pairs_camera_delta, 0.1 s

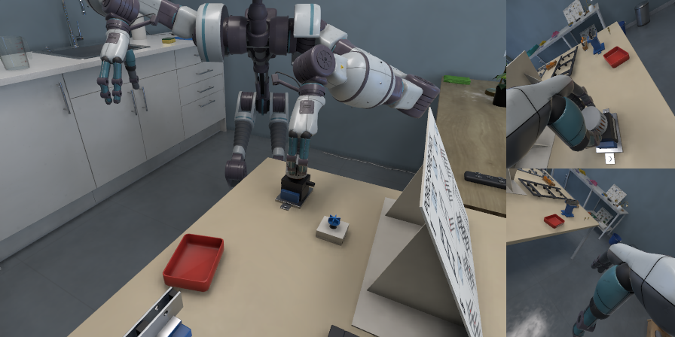R -386 -235 927, 0 87 50, -11 50 -86, 119, tips 21 -14 152, 30 130 154, 6 130 155. L 116 -16 798, 1 87 49, 17 -49 86, 47, tips 21 -24 153, 34 -92 154, 9 -90 154. Base. Camera 1240, 0 -87 -50

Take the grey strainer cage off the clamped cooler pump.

R: position x=+0 y=+0 z=+0 | L: position x=-2 y=-21 z=-21 rotation rx=+0.0 ry=+8.7 rz=+5.0 grip=-15 thumb thumb_x=+3 thumb_y=-33 thumb_z=-9 index index_x=-2 index_y=+19 index_z=-4 middle middle_x=+0 middle_y=+16 middle_z=-5 | base forward=+0 left=+0 turn_left=+0.0
